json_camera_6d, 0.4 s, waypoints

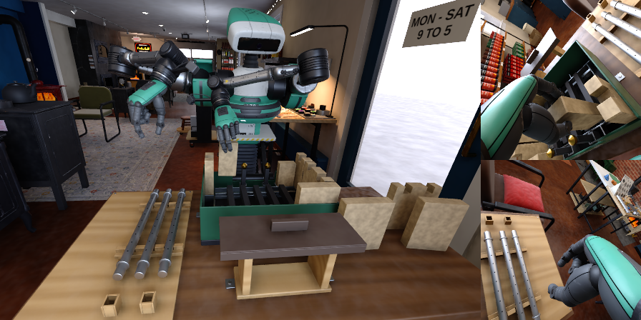R -248 -78 605, -5 93 38, -63 26 -73, 20, tips 15 23 124, 15 71 126, 7 43 74, -10 40 66, -22 39 59. L -46 -47 767, 19 90 40, -13 -38 92, 25, tips 15 -28 124, 24 -68 125, 6 -68 125, -10 -42 56, -22 -42 51. Base. Camera 455, 4 -92 -38
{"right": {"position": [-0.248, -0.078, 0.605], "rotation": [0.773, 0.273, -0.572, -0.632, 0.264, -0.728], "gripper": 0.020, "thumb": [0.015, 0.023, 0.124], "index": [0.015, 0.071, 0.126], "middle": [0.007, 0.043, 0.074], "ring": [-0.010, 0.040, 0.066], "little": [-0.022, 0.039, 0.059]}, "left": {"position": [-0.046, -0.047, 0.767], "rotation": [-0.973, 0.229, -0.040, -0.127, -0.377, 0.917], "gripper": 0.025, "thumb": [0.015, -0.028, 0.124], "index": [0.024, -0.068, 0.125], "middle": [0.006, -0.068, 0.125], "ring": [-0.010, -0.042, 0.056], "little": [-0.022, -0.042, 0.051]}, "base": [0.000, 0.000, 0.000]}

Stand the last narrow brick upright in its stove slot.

{"right": {"position": [-0.248, -0.078, 0.606], "rotation": [0.773, 0.273, -0.573, -0.632, 0.264, -0.728], "gripper": 0.020, "thumb": [0.015, 0.023, 0.124], "index": [0.015, 0.072, 0.125], "middle": [0.007, 0.044, 0.074], "ring": [-0.010, 0.040, 0.065], "little": [-0.022, 0.039, 0.059]}, "left": {"position": [-0.047, -0.021, 0.778], "rotation": [-0.973, 0.227, -0.040, -0.125, -0.376, 0.918], "gripper": 0.010, "thumb": [0.016, -0.046, 0.119], "index": [0.023, -0.059, 0.123], "middle": [0.006, -0.059, 0.122], "ring": [-0.011, -0.042, 0.057], "little": [-0.022, -0.042, 0.050]}, "base": [0.000, 0.000, -0.001]}
